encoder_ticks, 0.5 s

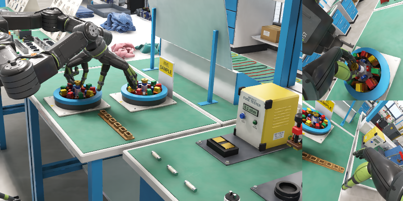R joints 97 96 -80 128 -105 75 -137, 382 -402 192, 1 1 -100, 99 -16 0, 96, tips 15 -12 123, 21 106 124, 4 106 125, -13 107 122, -28 104 102. L joints 90 -10 -94 63 117 -114 -137, 374 -63 100, -1 -1 -100, 82 -58 0, 20, tips 15 -28 124, 24 -64 125, 6 -62 125, -10 -43 56, -22 -42 51. Torso joints 377. Base. Camera -258 -1698 733, 48 79 -38, 86 -51 3
3150,3143,1136,3507,855,2904,484,96,15,-12,123,21,106,124,4,106,125,-13,107,122,-28,104,102,3072,1933,978,2769,3376,745,485,20,15,-28,124,24,-64,125,6,-62,125,-10,-43,56,-22,-42,51,377,0,0,2048

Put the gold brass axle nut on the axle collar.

3145,3145,1129,3510,848,2895,487,96,15,-12,123,21,106,124,4,106,125,-13,107,122,-28,104,102,3048,1998,1005,2796,3426,842,712,32,16,-21,124,24,-71,125,6,-71,125,-10,-42,57,-21,-41,51,381,0,0,2048
